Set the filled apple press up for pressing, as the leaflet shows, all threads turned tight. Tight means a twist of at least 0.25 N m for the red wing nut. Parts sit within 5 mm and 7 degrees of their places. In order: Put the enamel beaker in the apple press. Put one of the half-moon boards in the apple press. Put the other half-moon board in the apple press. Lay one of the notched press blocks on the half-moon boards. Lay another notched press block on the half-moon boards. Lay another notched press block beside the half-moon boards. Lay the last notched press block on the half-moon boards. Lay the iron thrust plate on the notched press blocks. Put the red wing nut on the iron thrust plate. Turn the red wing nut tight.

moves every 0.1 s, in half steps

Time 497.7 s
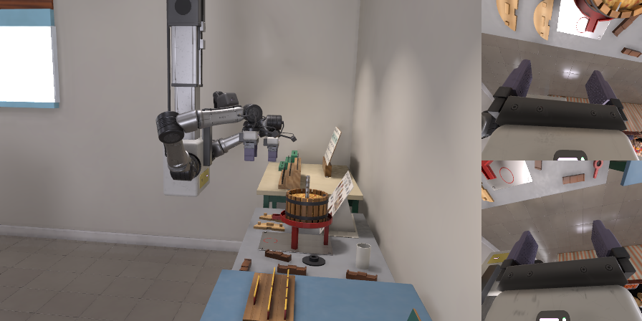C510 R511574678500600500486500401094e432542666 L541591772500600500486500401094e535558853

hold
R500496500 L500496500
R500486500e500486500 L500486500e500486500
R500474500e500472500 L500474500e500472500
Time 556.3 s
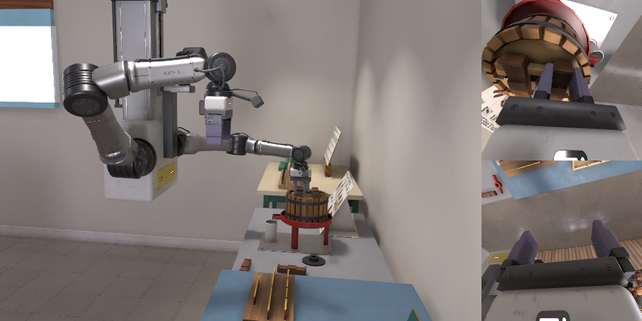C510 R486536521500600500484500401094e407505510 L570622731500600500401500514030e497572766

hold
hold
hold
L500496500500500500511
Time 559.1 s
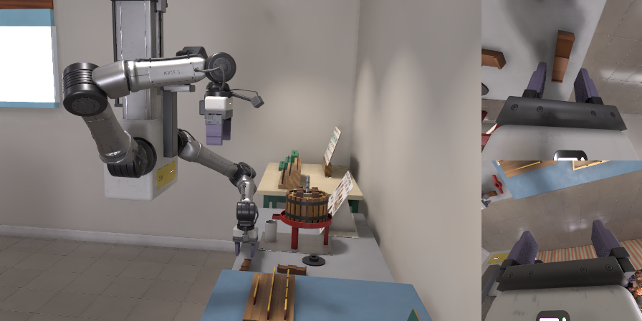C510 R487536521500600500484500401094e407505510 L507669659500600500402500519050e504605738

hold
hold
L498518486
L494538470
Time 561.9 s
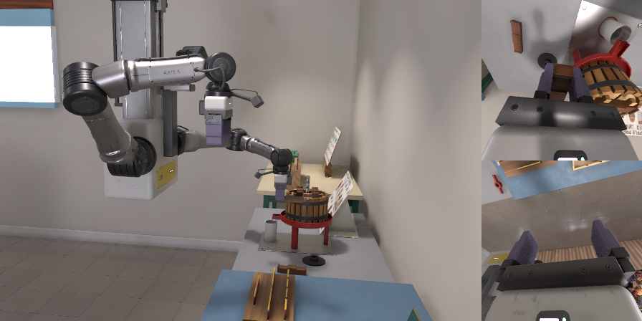C510 R486536521500600500484500401094e407504510 L547620705499600500512500599030e496566767

L576452598e484474518
L577466600
L576474596
L559486577
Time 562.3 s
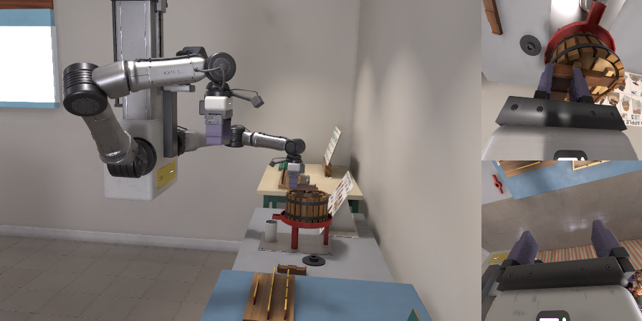C510 R487536521500600500484500401094e407505510 L563613726499600499514501599030e494562769

L540494553
L520500526
hold
hold
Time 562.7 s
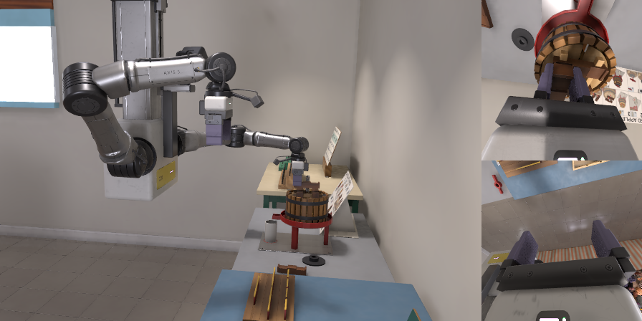C510 R486536521500600500484500401094e407505510 L567613732500600500514501599030e494562769

hold
hold
hold
L508508508514500498500
L513516516528500495500
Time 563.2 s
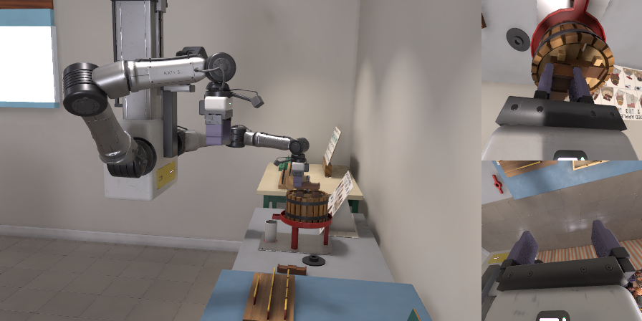C510 R486536521500600500484500401094e407505510 L567614732500600504514496599030e495563768

L510516509528500495500
L504514498520500496500
L499514494512500497500
L499512492502500499500
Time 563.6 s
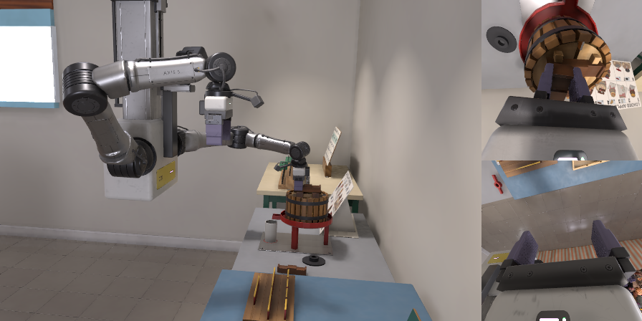C510 R486536521500600500484500401094e407505510 L569617733503598520513480597030e498563766

L499510494490500502500
L499506498480500504500
L499504503476500504500
L500504504477500503500
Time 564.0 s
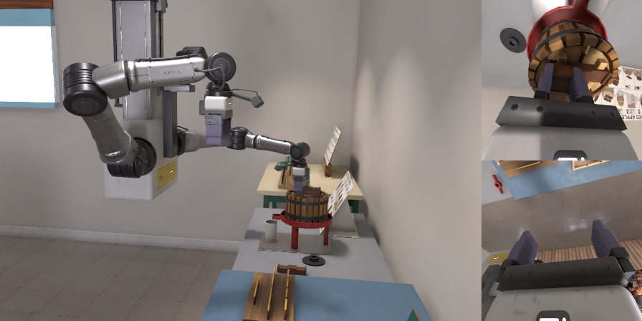C510 R486536521500600500484500401094e407505510 L568619732501600505514495599030e496565767

L501504502485500500500
L501504502494500501500
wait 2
L500504500500500500510
L500504500500500500509
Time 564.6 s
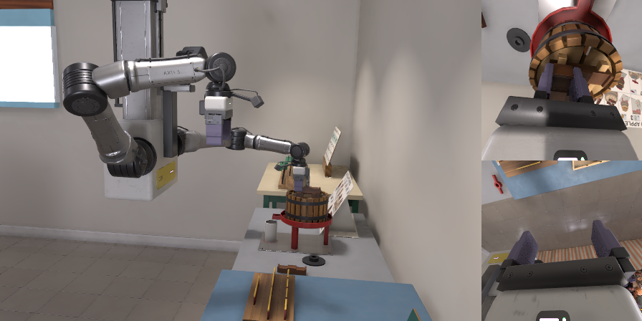C510 R487536521500600500484500401094e407505510 L569619733500600500514500599030e495565768

hold
hold
hold
hold
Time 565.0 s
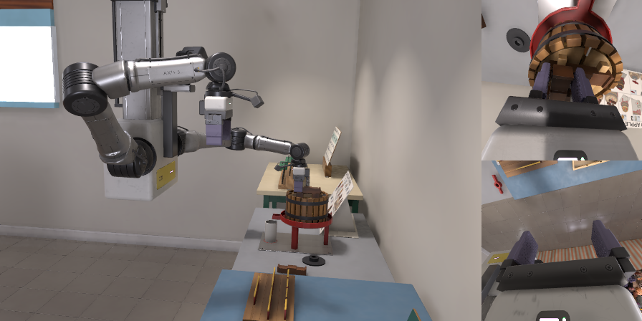C510 R486536521500600500484500401094e407505510 L569620733500600500514500599039e495566768

L500496500500500500511
L500476500e497482503
L498454496
L497444482
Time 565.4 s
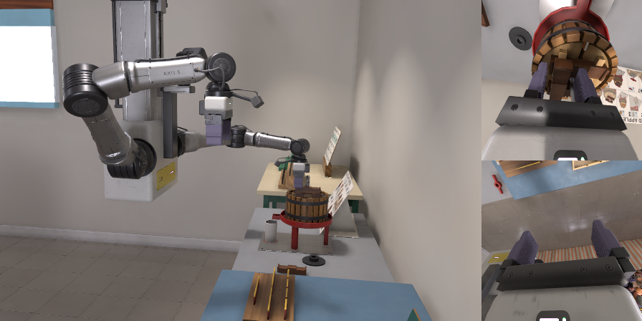C510 R486536521500600500484500401094e407505510 L568613732500600500514500599050e495563768

L492446462
L486462436500502500500
L480480417
L477514405500502500500
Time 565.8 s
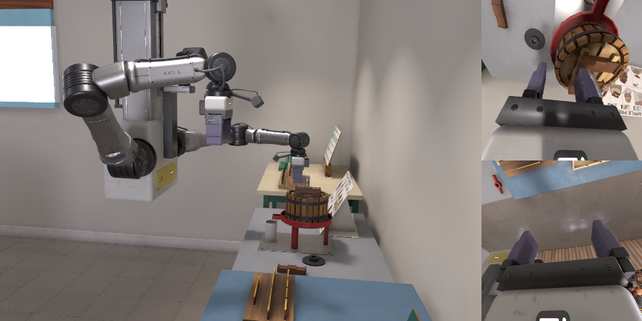C510 R487536521500600500484500401094e407505510 L566606719500600500515500599050e498560765

L477544401
L476570404500502500500e532520463
L479584409
L482594416500502500500
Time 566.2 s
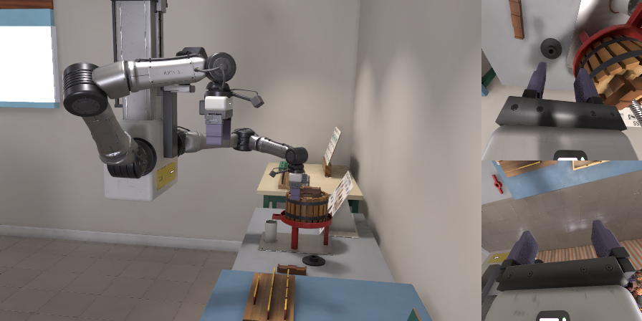C510 R487536521500600500484500401094e407505510 L560622696500600501516499599050e505565757

L482600421498504501500
L480602424
L482602427500502500500
L485602428
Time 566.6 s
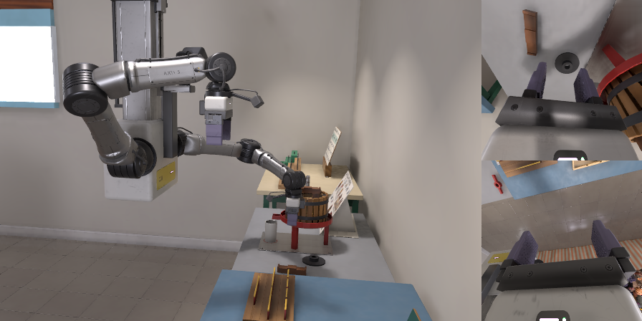C510 R486536521500600500484500401094e407505510 L556645679500600501518499598050e511576746

L484602426499502498500e520552435
L482600427e517550432
L483592429500502500500
L486570443500502500500
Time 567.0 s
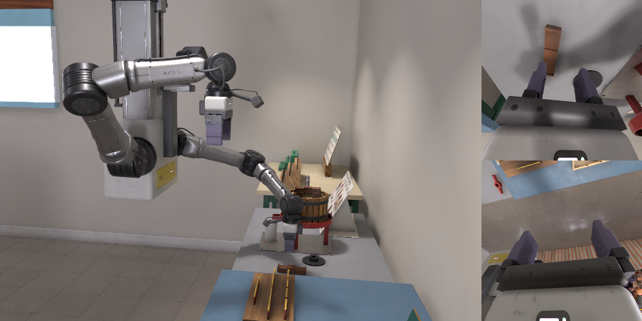C510 R486536521500600500484500401094e407505510 L552666664500600501520499598050e514588731

L490546461499502498500
L497522482
hold
hold
L500498500
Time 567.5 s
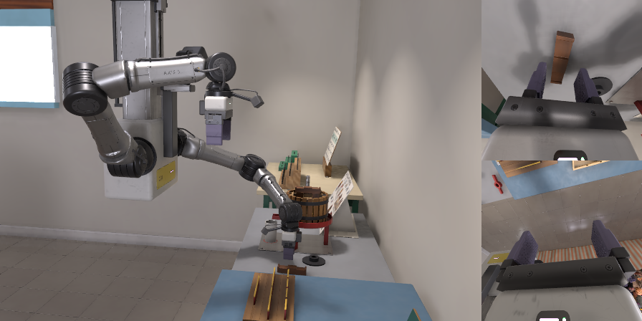C510 R487536521500600500484500401094e407505510 L552670660501600500520500598050e515592725

L496502502
L484516503
L472532505499500503500
L467550505
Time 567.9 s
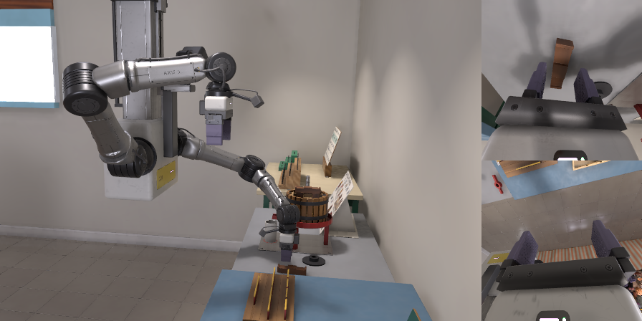C510 R487536521500600500484500401094e407505510 L549674660500600500520500598050e514594727

L472560505
L484548503
L496528500500500500471
L500514500
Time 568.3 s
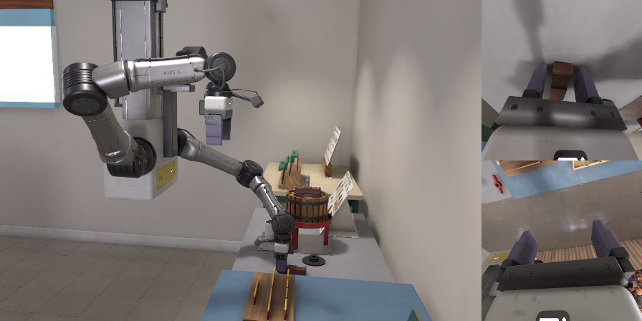C510 R486536521500600500484500401094e407505510 L545684661499600500520500598050e511600726

L500506500
L500502500
hold
hold
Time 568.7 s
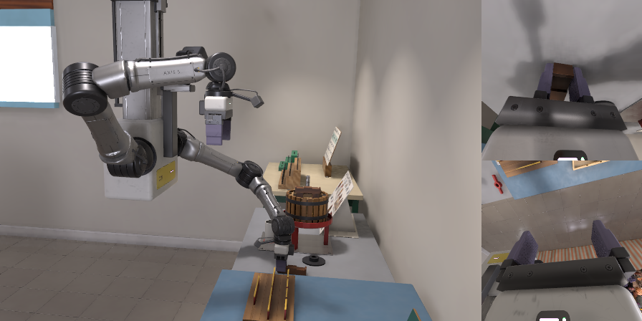C510 R486536521500600500484500401094e407505510 L545685661499600500520500598030e511600725

L501476502500498500490
L501448502500496500490
L504414505500488500500e512450528
L505390507500476500500
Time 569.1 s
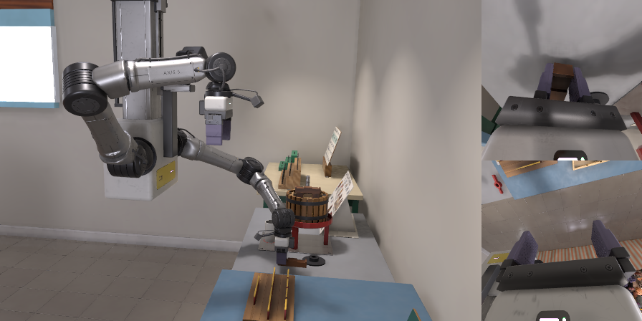C510 R486536521500600500484500401094e407505510 L545674661500600500516500599030e513594729

L507378512500458500500
L510376518500440500500
L512376523500432500500
L517378530501428502500e498444536
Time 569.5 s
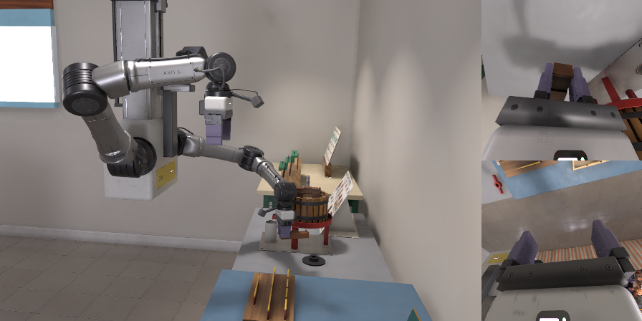C510 R486536521500600500484500401094e407505510 L547647665501600499475501597030e513582738

L522382536501428502500e497440534
L526386545500428500500e492446536
L530390555500428500500e489448535
L534396559500428500500
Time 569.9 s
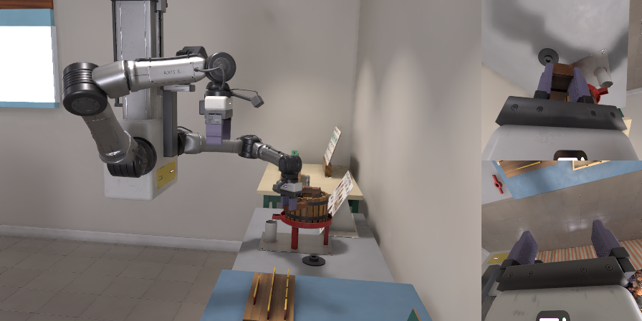C510 R486536521500600500484500401094e407505510 L552621675500600499428501569030e511570746

L540402568500428500500
L545408574500428500500
L547418580500428500500
L550428587500430500500
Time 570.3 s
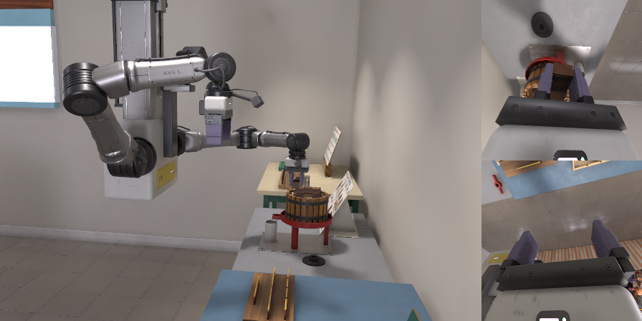C510 R486536521500600500484500401094e407505510 L562601691500600499402501521030e508561753

Re502500499 L553438595500430500500e486468519
L555448598502428499500e490468513
L559462603502428499500
L561476607500428500500
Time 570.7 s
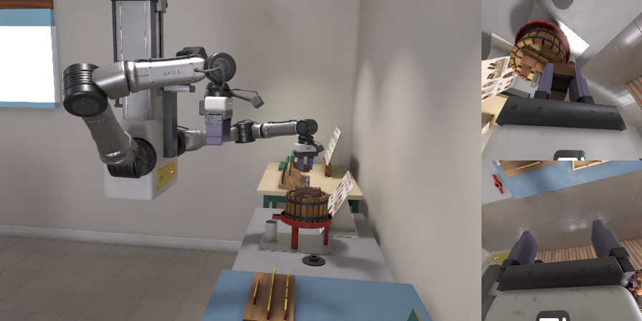C510 R486536521500600500484500401094e407505510 L574589713500600499406500467030e505556756

L561492609500428500500
L563510606502430499500
L558536601502430499500
L554558590502430499500
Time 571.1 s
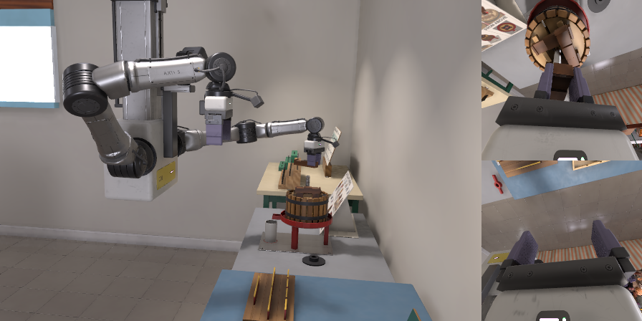C510 R487536521500600500484500401094e407505510 L587591736500600499437499422030e508556753

L541580572502434499500e521524467
L529590548502440499500
L518582527502450499500
L509562511502464499500
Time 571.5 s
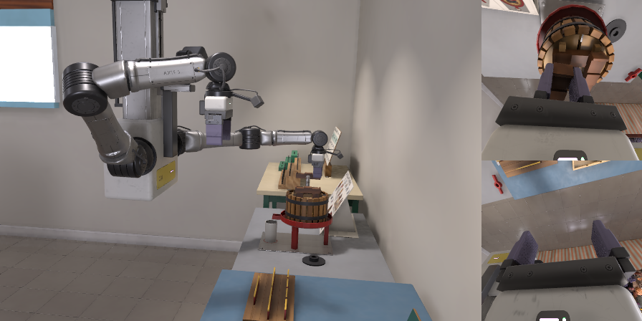C510 R486536521500600500484500401094e407505510 L594608748500600499478499402030e512563746

L503534503502482499500
hold
L500502500
hold
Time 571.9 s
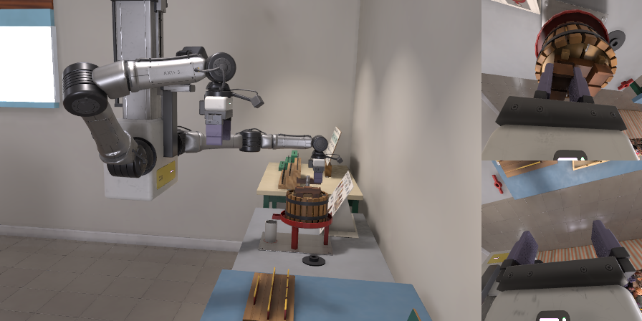C510 R487536521500600500484500401094e407505510 L594612749501600500486500401030e512565746

hold
hold
L495506498513500501500
L490514498526502500500
L491516495527502497500
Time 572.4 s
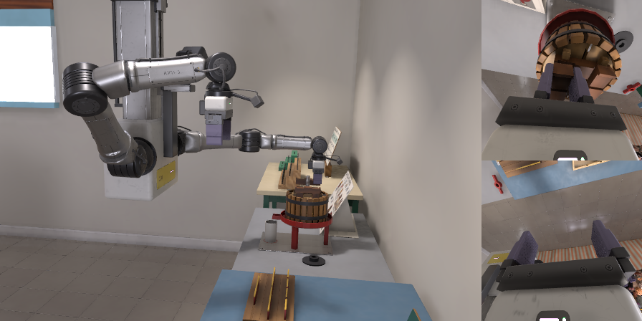C510 R487536521500600500484500401094e407505510 L593614748501600510486510402030e511565747

L497516493521500498500
L499514494
L501512491
L499508494489500500500
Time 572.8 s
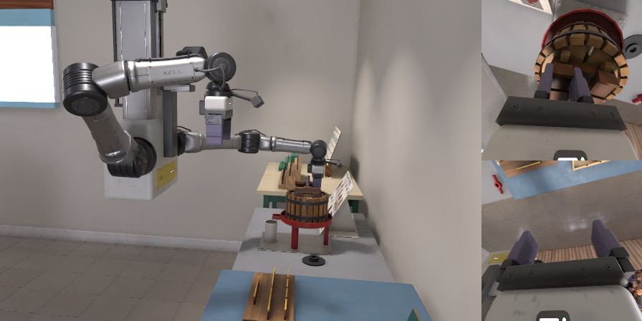C510 R487536521500600500484500401094e407505510 L593617747502598519486519403030e511566748

L499506498479500502500
L499504503476500504500
L501506502477500503500
L501504502486500502500
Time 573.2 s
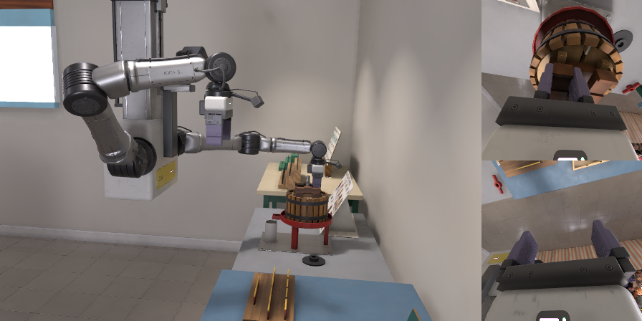C510 R486536521500600500484500401094e407505510 L592619747500600503486503401030e511568747

L501502502
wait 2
L500502500500500500510
L500502500500500500509
hold
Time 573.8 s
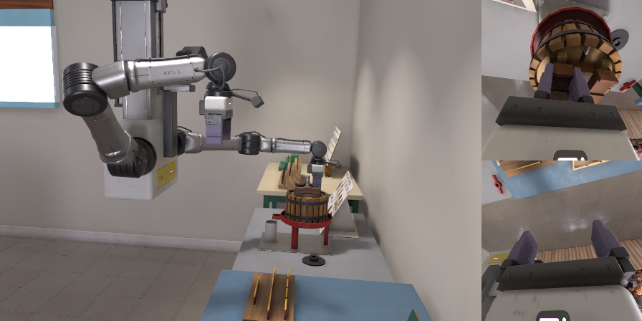C510 R487536521500600500484500401094e407505510 L593619747500600500486500401030e511568747

hold
hold
hold
L500496500500500500523
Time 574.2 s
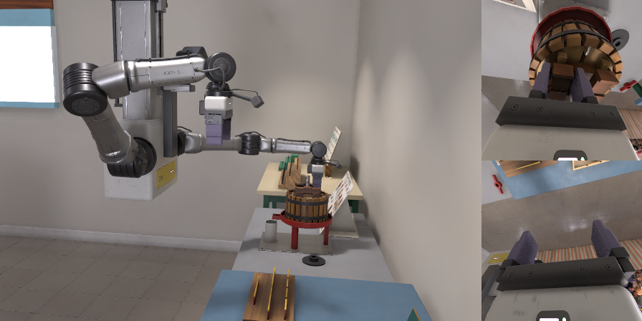C510 R486536521500600500484500401094e407505510 L593619747500600500486500401039e511568747

L500476500
L499456498
L497442484e499466509
L493440464498496501500
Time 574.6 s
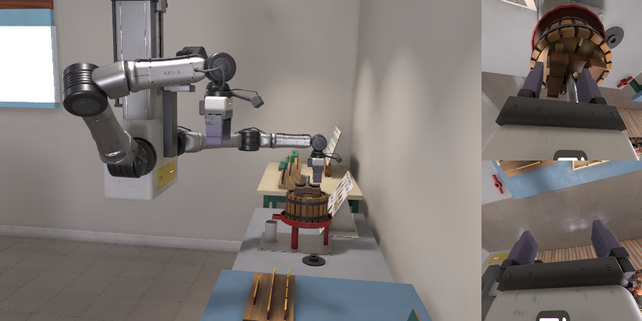C510 R486536521500600500484500401094e407505510 L592609744500600500486500401061e511564748

L487436434498490501500
L481438410500482500500
L480456398500478500500
L479482396501478502500
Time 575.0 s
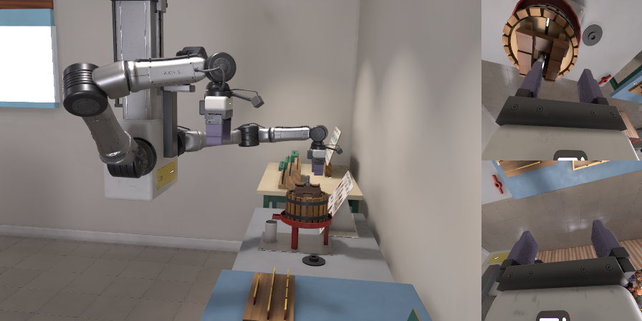C510 R487536521500600500484500401094e407505510 L588598725500600500500500400062e510559749

L480514398499478503500
L480544402498476501500e512516482
L482572412500476500500
L484588422500476500500
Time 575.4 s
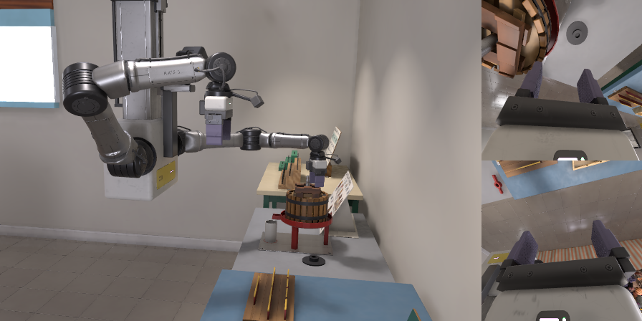C510 R487536521500600500484500401094e407505510 L584609704499600500518500402062e513563745

L485604435498474501500
L487610445500474500500
L489614453500474500500e507552471
L492616460499474498500e505552470
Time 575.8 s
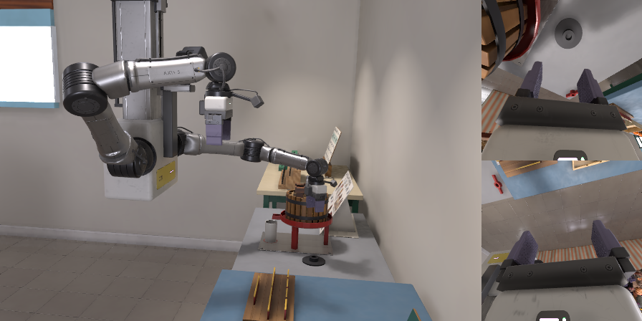C510 R486536521500600500484500401094e407505510 L582634692499600500537500407062e515574738

L495618467499476498500e503556466
L495620472500476500500e501558461
L495618478500476500500
L496608484500478500500
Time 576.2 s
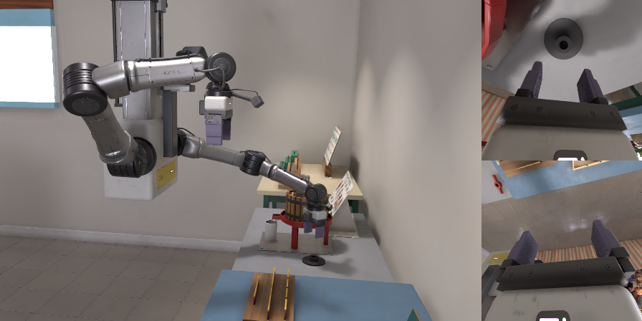C510 R486536521500600500484500401094e407505510 L580660687499600500554500416062e515587729

L496586491500482500500
L500558496499488498500
L502526499499494498500
L501506502
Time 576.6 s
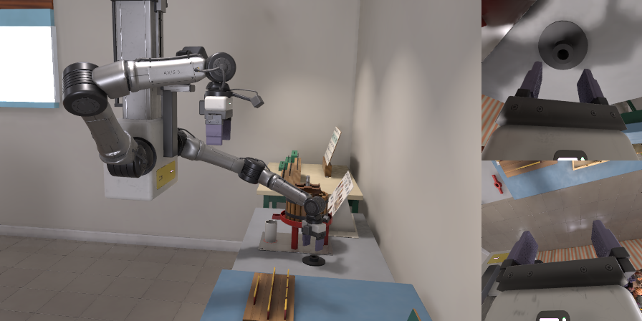C510 R486536521500600500484500401094e407505510 L580671686500600500560500420062e514595724

hold
L500500500
L500504500
L505518502
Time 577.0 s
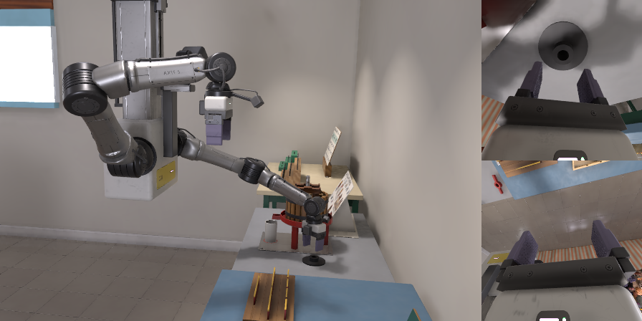C510 R486536521500600500484500401094e407505510 L580671686500600500560500420062e514595724

L509538507
L509554507502500499500
L509558505
L505544502
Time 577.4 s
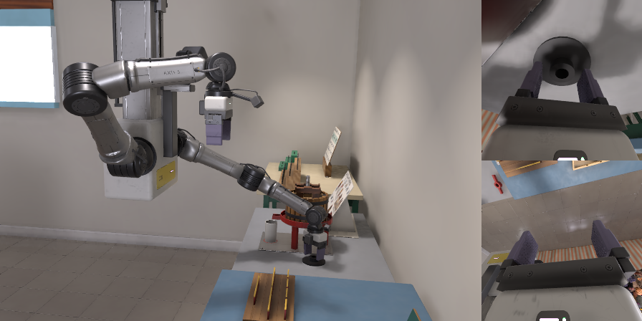C510 R486536521500600500484500401094e407505510 L582683687500600500560500420062e513601715

L503526501500500500471
L501512502
hold
L500502500
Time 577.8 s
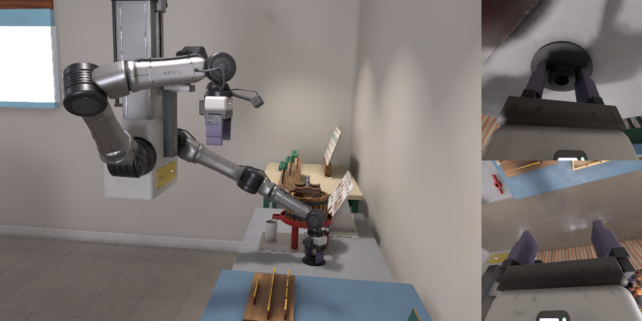C510 R486536521500600500484500401094e407505510 L582685687500600500560500420047e513603711

hold
hold
L500476500500502500490
L500448500499506498490e509466553
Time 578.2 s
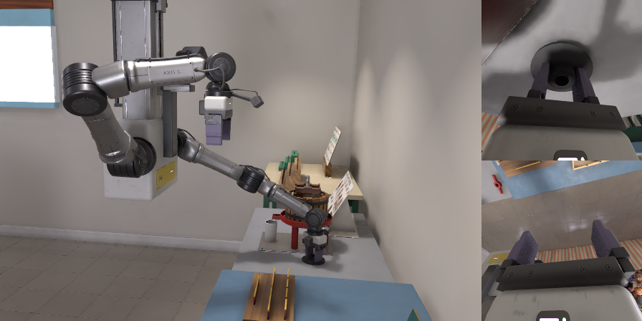C510 R486536520500600500484500401094e407505510 L582684687499600500560501420041e513602712

L503410503499520498500
L504380505500538500500
L502368506500556500500
L501368508500568500500e509430553
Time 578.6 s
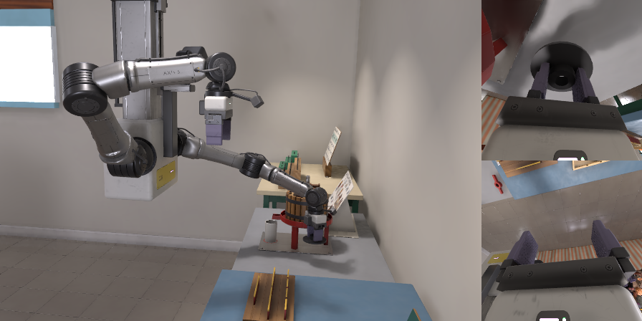C510 R486536521500600500484500401094e407505510 L582658688501600500530500405041e515590727

L501368513501574502500e507430543
L503368516501578502500e503432538
L502370521498580501500e499434538
L500370526498580501500e494436537
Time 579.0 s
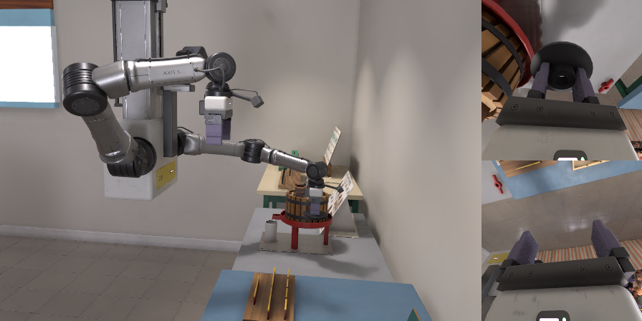C510 R486536521500600500484500401094e407505510 L582630692500600500472500404041e515575737

L500374537500578500500e490440537
L501378548500578500500e489440535
L499386564500578500500
L499400579500578500500
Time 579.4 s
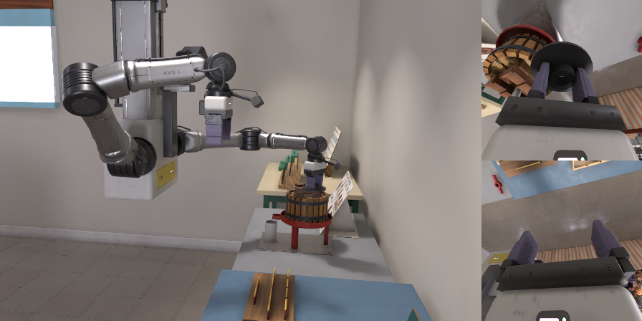C510 R486536520500600500484500401094e407505510 L582605704500600500423500437041e512563745

L498424597500576500500
L497450610500576500500
L496476617500576500500
L497492614500572500500e467494545
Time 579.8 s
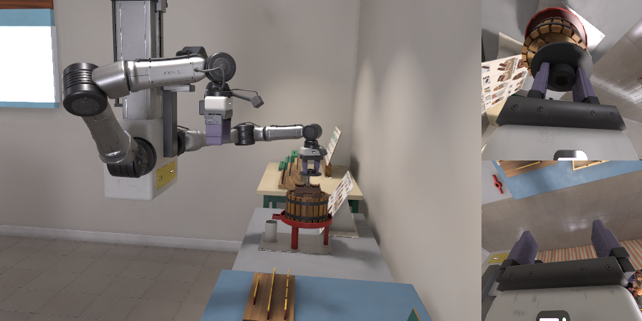C510 R486536521500600500484500401094e407505510 L581597728500600499401500489041e505559756

L497502590502556499500e476494530
L500502561502538499500e484498520
Re500496500 L500500530500520500500e492502508
L502496510
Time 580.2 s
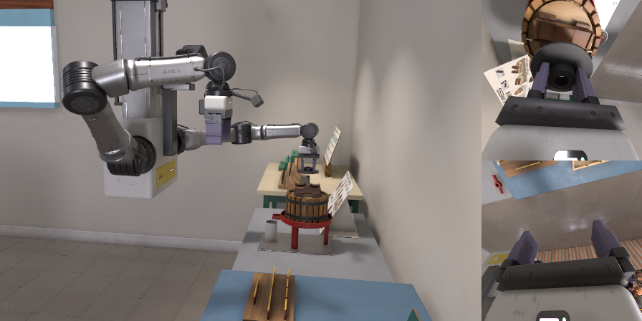C510 R486536520500600500484500401094e407504510 L580597740500600500401500513041e502558761

L502500499500502500500
hold
L502498499
L502512499
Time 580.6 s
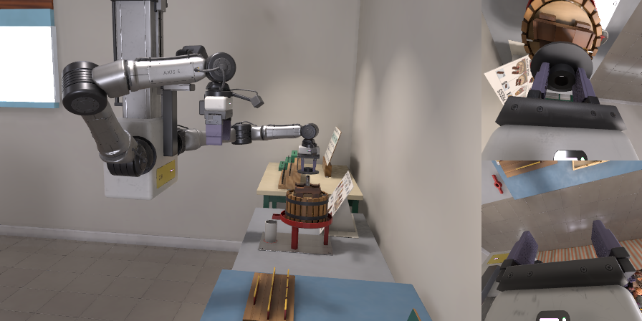C510 R486536521500600500484500401094e407504510 L581598740500600500401500514041e502558761

L502526499
L502532499
L502534499502500499500
L502538499
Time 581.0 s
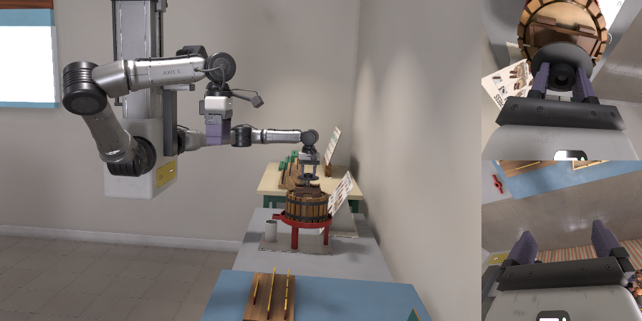C510 R486536521500600500484500401094e407504510 L581606739500600500401500514041e502561761

L500544500
L500534500
L501518502
L501506502
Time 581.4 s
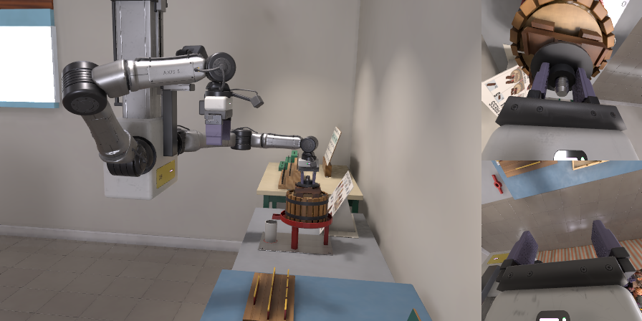C510 R486536521500600500484500401094e407504510 L581613739500600500401500514041e502565761

hold
L500498500
hold
hold
L500500500500500500517
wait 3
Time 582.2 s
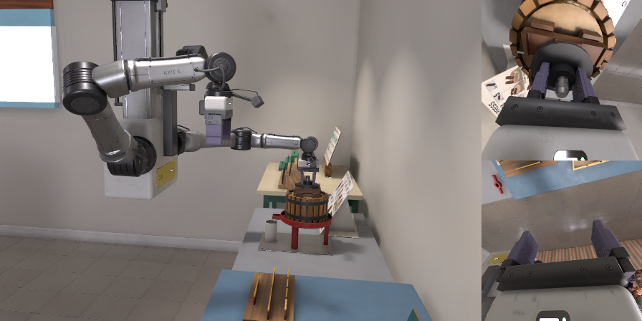C510 R486536521500600500484500401094e407504510 L581613739501600500401501514042e502565761

hold
hold
hold
hold
L500488500
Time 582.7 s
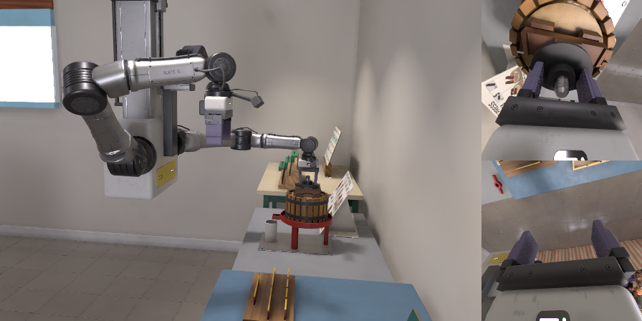C510 R486536521500600500484500401094e407504510 L581613739501600500401500514058e502565761

L500466500501500502500
L492446486e501474502
Re501500502 L478438464500498500500e493470509
L461442438500490500500e488476514
